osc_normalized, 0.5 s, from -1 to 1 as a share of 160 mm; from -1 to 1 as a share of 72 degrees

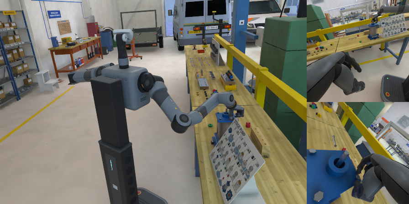R 440 -585 222, 6 -3 -100, 94 -33 6, 9, tips 17 28 108, 25 63 108, 6 44 73, -13 41 65. L 333 380 284, -33 -27 -91, -65 76 0, 15, tips 17 -24 124, 25 -69 125, 6 -44 75, -13 -40 67. Base. Camera -906 -1046 933, 70 60 -38, 63 -77 -7

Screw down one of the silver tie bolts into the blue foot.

[0.034, 0.011, -0.002, -0.002, -0.002, 0.373, 1.00, 0.005, 0.039, -0.011, -0.006, -0.065, -0.013, 0.000, 0.000, 0.000, 0.000, 0.000, 0.000, -0.001, 0.003, -0.001, 0.000, 0.000, 0.000, 0.67, 0.000, 0.000, 0.000, 0.000, 0.000, 0.000, 0.000, 0.000, 0.000, 0.000, 0.000, 0.000, 0.000, 0.000, -0.001]
